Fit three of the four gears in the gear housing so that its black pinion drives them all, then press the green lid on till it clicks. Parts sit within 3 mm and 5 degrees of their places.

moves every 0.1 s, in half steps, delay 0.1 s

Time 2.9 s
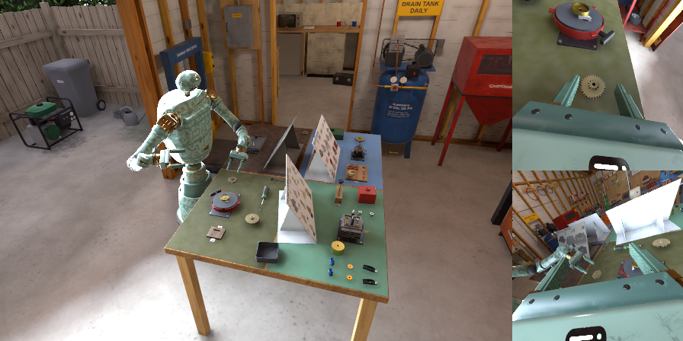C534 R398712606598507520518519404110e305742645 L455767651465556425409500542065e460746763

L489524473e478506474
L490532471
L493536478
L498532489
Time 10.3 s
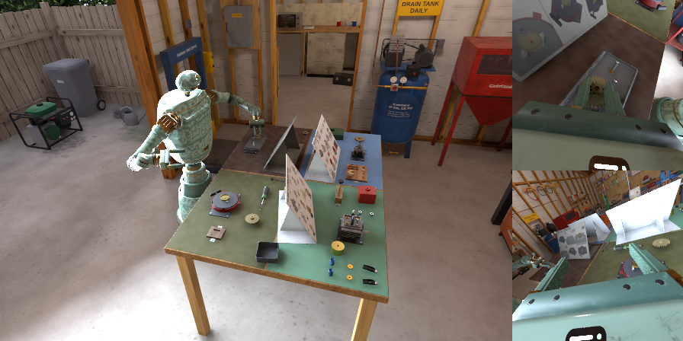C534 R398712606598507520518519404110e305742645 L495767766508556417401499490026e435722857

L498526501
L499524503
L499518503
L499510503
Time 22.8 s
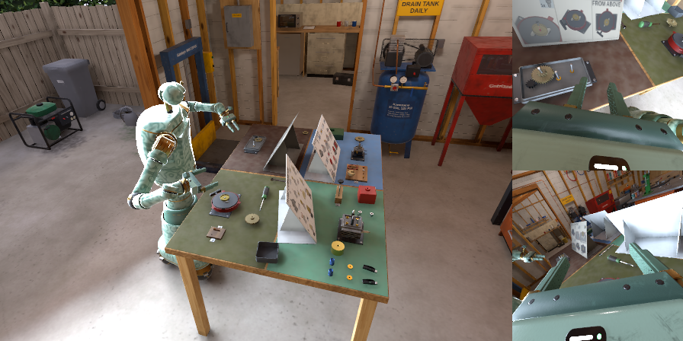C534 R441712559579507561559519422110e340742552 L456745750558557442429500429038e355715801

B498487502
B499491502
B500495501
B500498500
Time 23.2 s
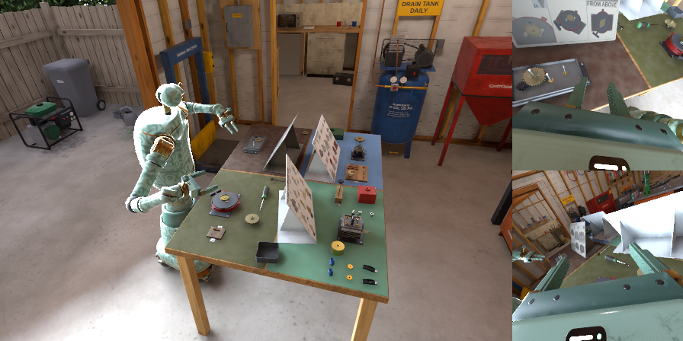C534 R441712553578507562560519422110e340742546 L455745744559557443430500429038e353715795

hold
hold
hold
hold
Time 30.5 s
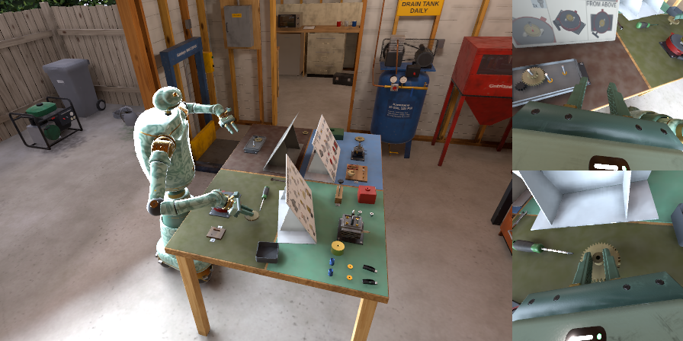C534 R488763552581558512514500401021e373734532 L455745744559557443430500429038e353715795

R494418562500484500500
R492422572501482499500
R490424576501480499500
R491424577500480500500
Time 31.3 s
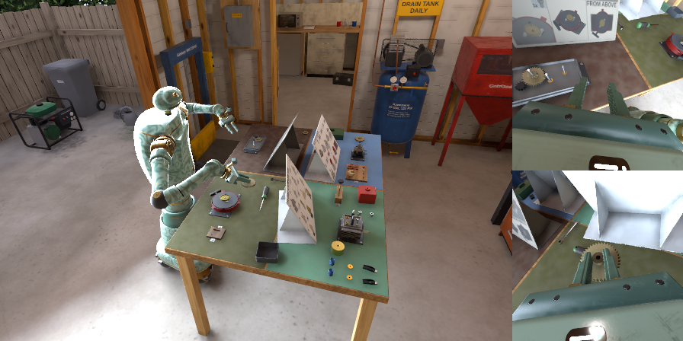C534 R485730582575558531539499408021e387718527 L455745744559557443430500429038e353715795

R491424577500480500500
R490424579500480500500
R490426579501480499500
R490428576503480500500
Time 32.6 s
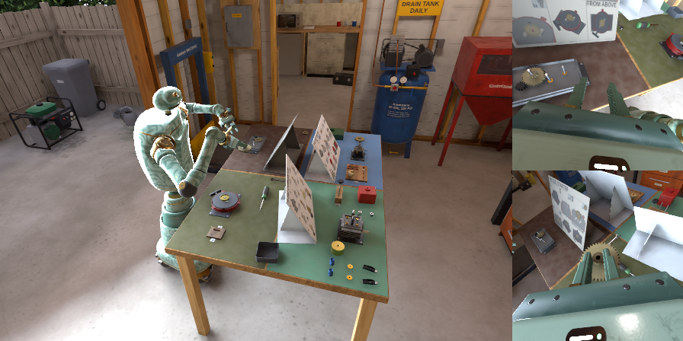C534 R481700613564557551562500421021e414713537 L455745744559557443430500429038e353715795

B497494500
B494491500
B492487500
B490483501
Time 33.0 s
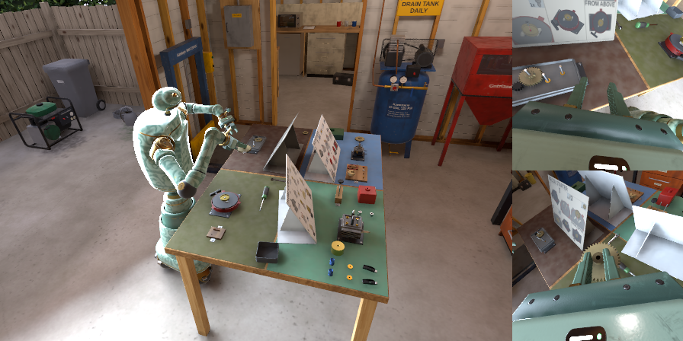C534 R479700610564557551562500421021e412713533 L454745741558557443430500429038e351715791

B488479501
B486476501
B484473501
B481469501
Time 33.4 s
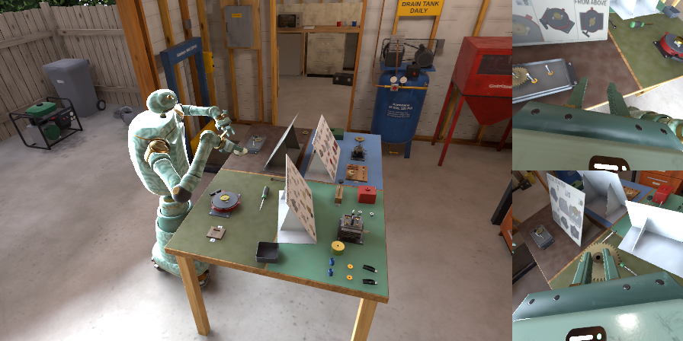C534 R474700601564557551562500422021e407713523 L448745732559557443430500429038e345715780

B480467501
B479465500
B477462501
B476460501
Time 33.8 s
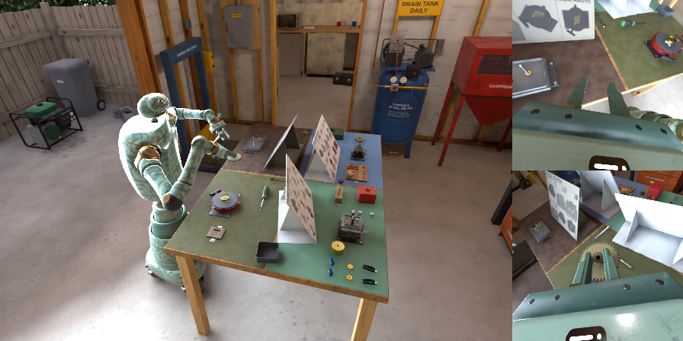C534 R467700588564557551562500422021e401713512 L441745719559557443430500428038e339715769

B475458501
B474456501
B474455501
B473455501
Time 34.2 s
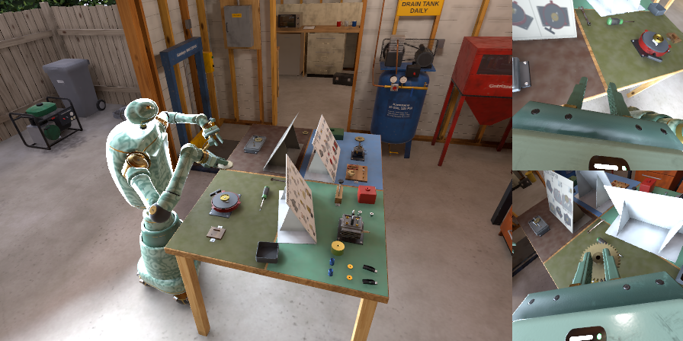C534 R456700567564557551562500422021e389713488 L429745697559557443430500428038e325715745

B472454502
B473454501
B473455501
B473455501
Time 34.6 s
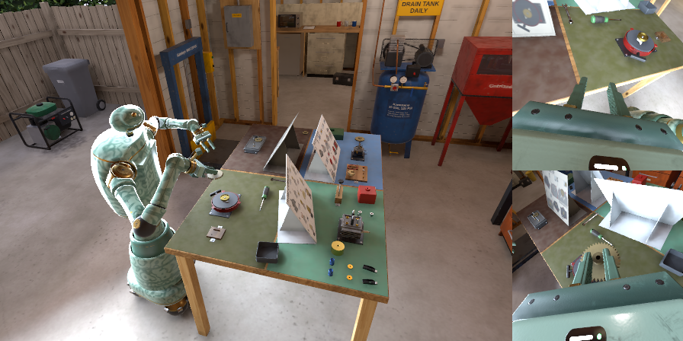C534 R445700546564557551563500422021e378713467 L418745677559557443431500428038e314715724

B474456501
B475457501
B475459501
B476460501
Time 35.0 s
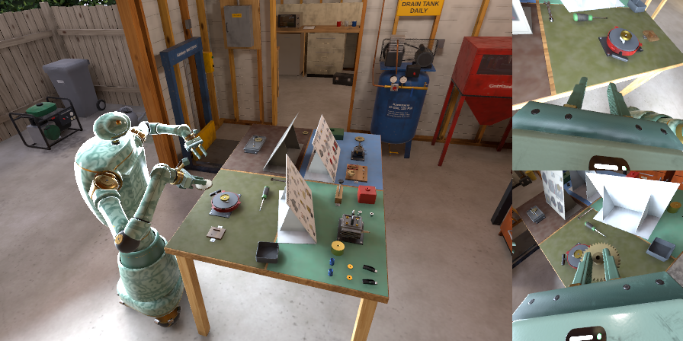C534 R435700527564557552563500422021e368713448 L407745658559557443431500428038e303715705

B478463501
B479465501
B481468501
B483471501
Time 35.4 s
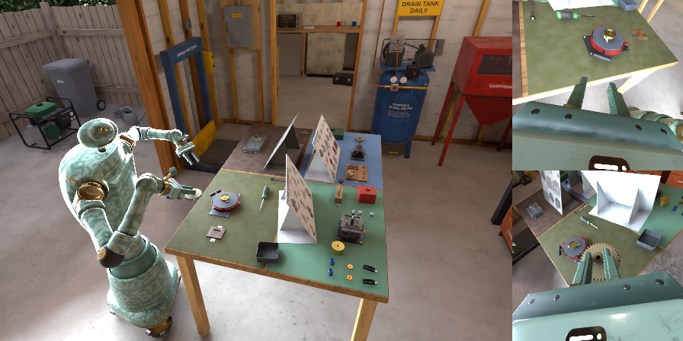C534 R426700511563557552563500423021e360713432 L398745641560557444431500427038e294715689

B485474501
B487478501
B489481500
B491485500
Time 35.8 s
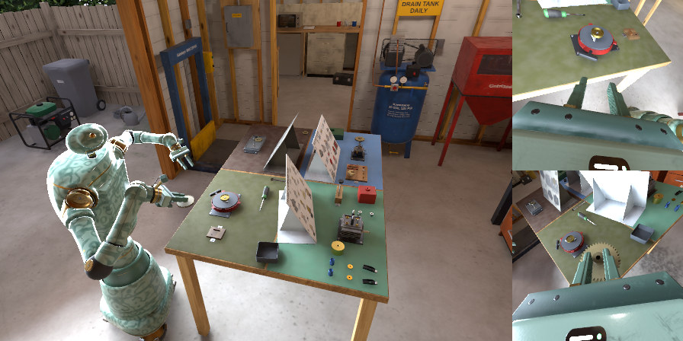C534 R421700500563557552564500423021e355713422 L392745630560557444431500427038e289715678

B493489501
B495492500
hold
hold
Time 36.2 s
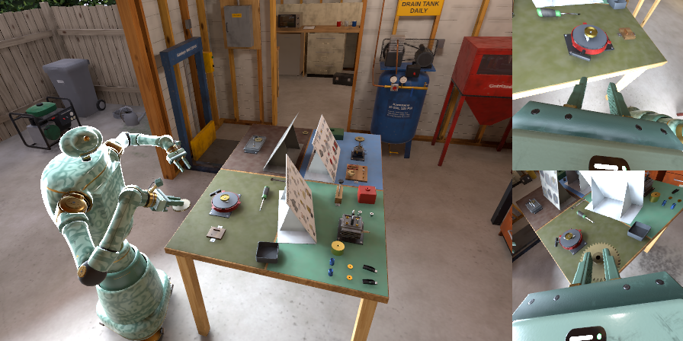C534 R418700495563557552563500423021e353713418 L390745626560557444431500427038e287715675

hold
hold
hold
hold
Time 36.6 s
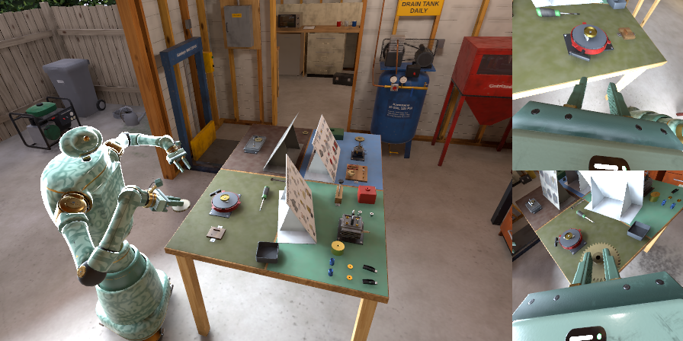C534 R418700496563557552563500423021e354713418 L390745626560557444431500427038e287715675

B500499502
B499496506
B498491512
B497487518
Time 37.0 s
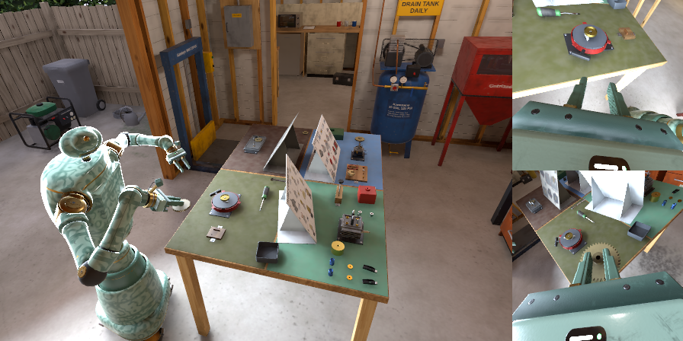C534 R419700496563557553564500424021e356713418 L389745626560557444432500426038e284715673

B496483523
B495480528
B494476534
B493472539
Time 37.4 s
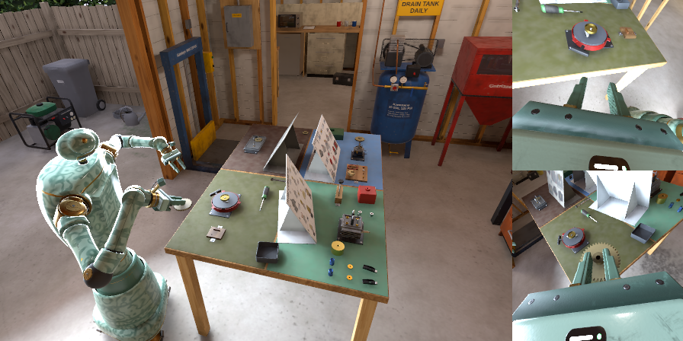C534 R420700498559557557569500428021e361713416 L382745625564557449437500422038e275715666

B493468544
B492465549
B492462554
B491459557
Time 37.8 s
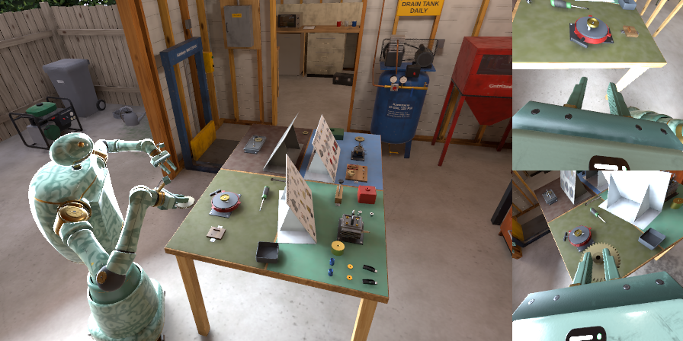C534 R423700502550557565579500439021e380713412 L365745623571557459450500414038e251715644

B491456560
B490453564
B490451567
B490450569
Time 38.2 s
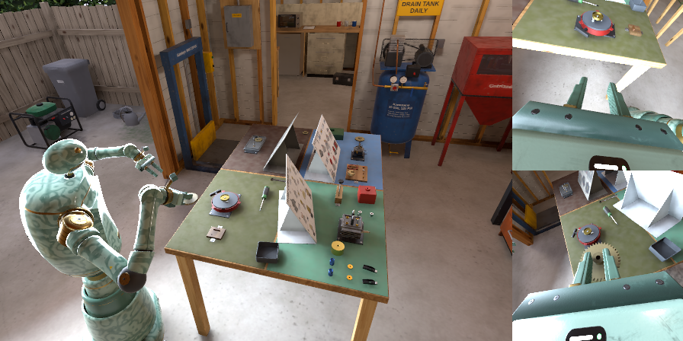C534 R425700507539557572588500453021e395713411 L349745617577557471464500407038e235715622

B490449571
B490447574
B489445575
B489445576
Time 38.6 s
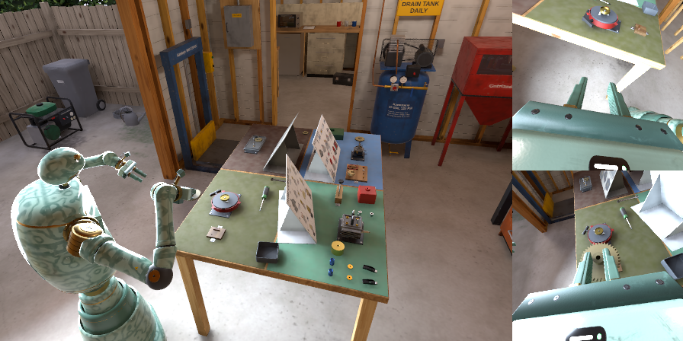C534 R426700515522557579596500473021e418713414 L328745605581557488485500401038e216715586

B489445577
B489446575
B489445575
B490446574
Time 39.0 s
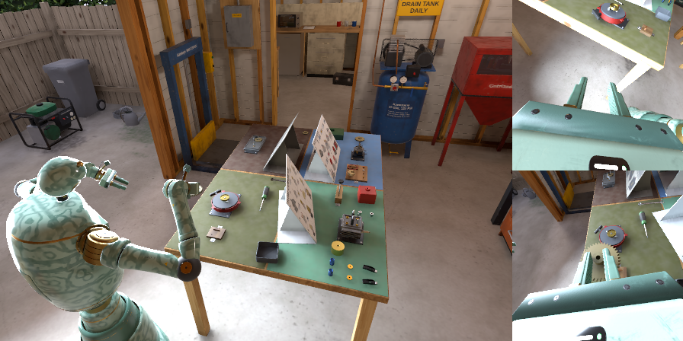C534 R426700523503557582600500496021e441713423 L310745588582557507509500400038e205715543

B490447573
B490448572
B490451568
B490452566
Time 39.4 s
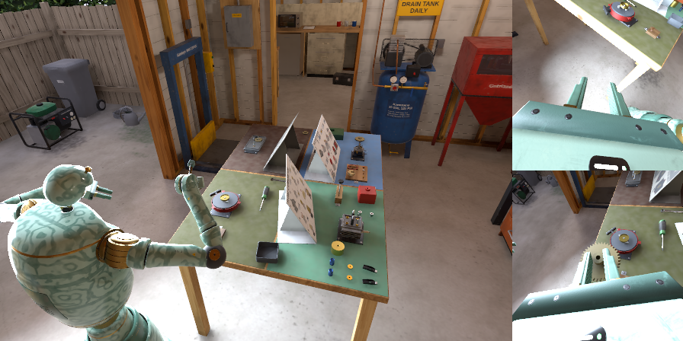C534 R425700531483557580598500521021e465713440 L296745565577557527533500406038e206715491

B490454564
B491457560
B492459556
B492462552
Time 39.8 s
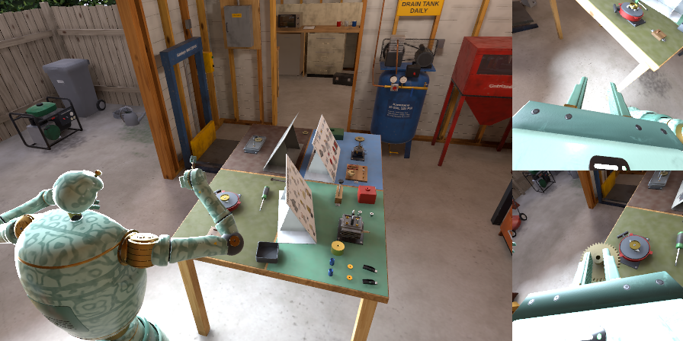C534 R422700536469557576593500537021e476713451 L289745548572557540549500413038e211715464

B492466548
B493469544
B494472539
B494476533
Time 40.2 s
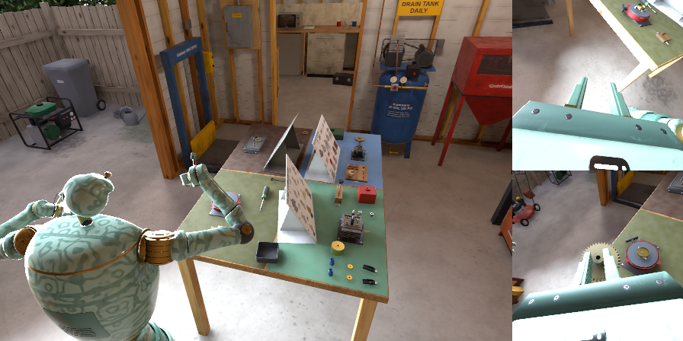C534 R418700541457557570585500552021e486713467 L285745531564557551562500422038e224715434

B495479528
B496483523
B497488518
B498492512
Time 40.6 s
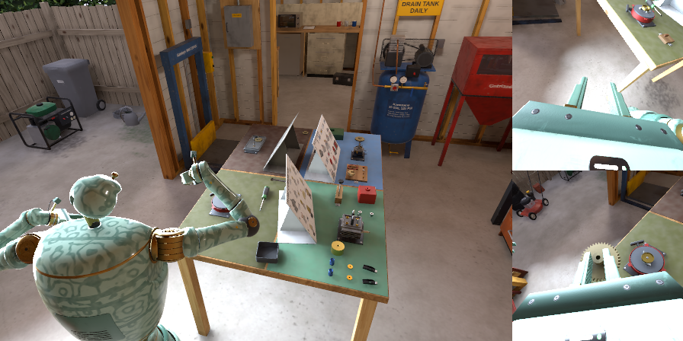C534 R417700543452557567581500558021e490713473 L285745523560557556568500427038e229715423

hold
B499498501
B499497500
B498495500
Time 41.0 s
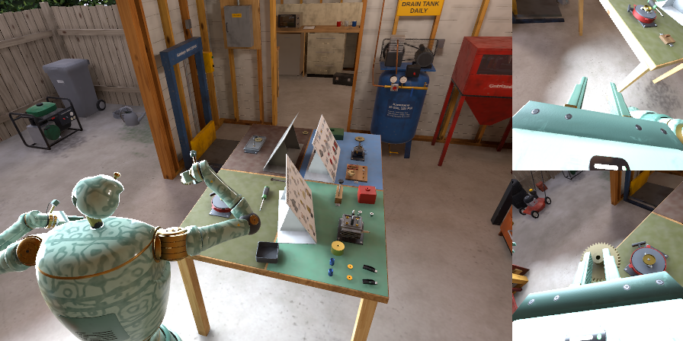C534 R416700543451557565580500560021e491713475 L285745521559557557570500428038e232715420

B497492500
B497490500
B496488500
B495484500
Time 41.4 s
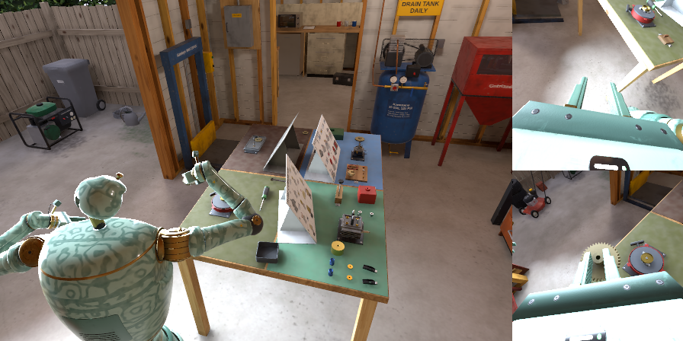C534 R420700542451557565580500560021e495713474 L289745519559557557570500428038e236715418

B493481500
B492479500
B492477500
B491475500
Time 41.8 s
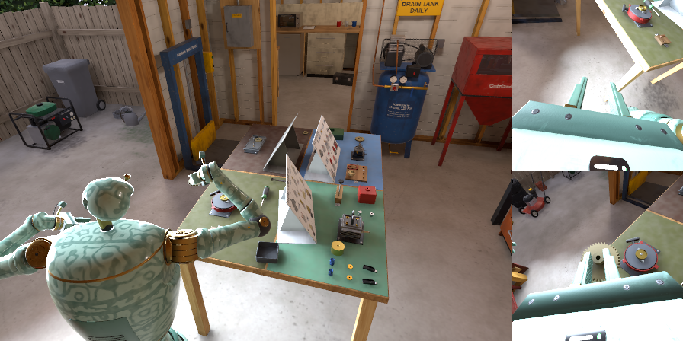C534 R429700539451557566580500560021e504713471 L297745516559557557570500428038e245715415

B490472500
B490470500
B489468499
B488466499
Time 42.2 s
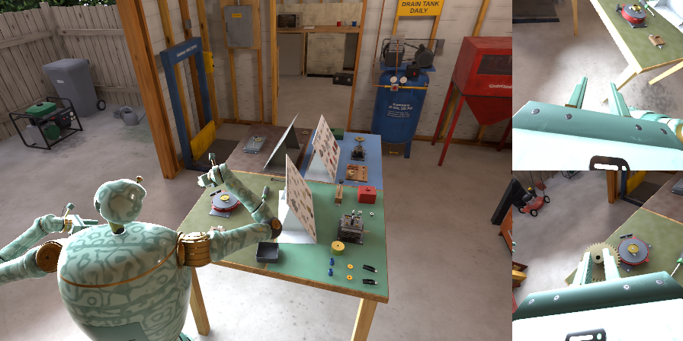C534 R441700535451557566580500560021e518713466 L310745512559557557570500428038e259715411

B487464500
B487461500
B486460500
B485459500
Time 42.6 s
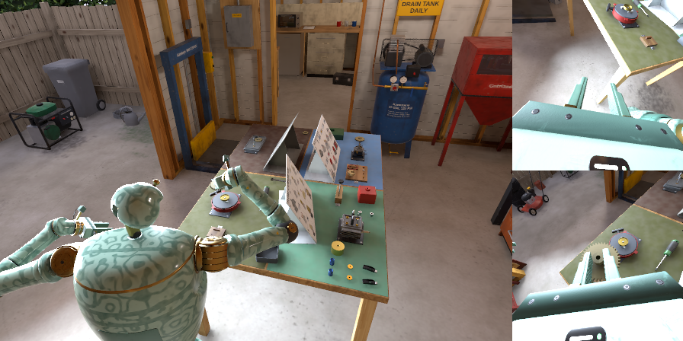C534 R456700530451557566580500560021e530713462 L324745508559557557570500428038e271715407

B485456500
B485455500
B484454500
B483453500
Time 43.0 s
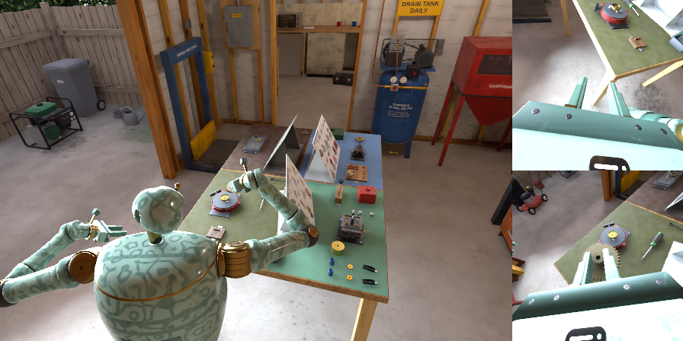C534 R475700524451557566580500560021e549713456 L343745502559557557570500428038e290715401

B483451500
B483450500
B482450500
B482450500
